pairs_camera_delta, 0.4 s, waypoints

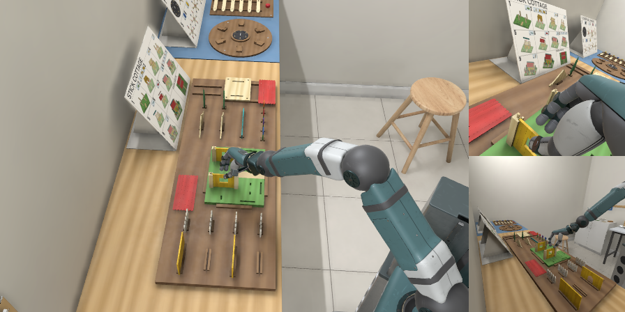R -30 51 1434, -43 59 68, -25 -81 54, 16, tips 15 31 124, 21 62 125, 4 62 125. Base. Camera 1258, 1 -65 -76

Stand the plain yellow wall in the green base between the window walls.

position x=-1 y=+1 z=-1 rotation rx=-0.3 ry=-0.1 rz=+0.6 grip=+1 thumb thumb_x=+0 thumb_y=+0 thumb_z=+0 index index_x=+0 index_y=+0 index_z=+0 middle middle_x=+0 middle_y=-1 middle_z=+0 | base forward=+0 left=+0 turn_left=+6.7
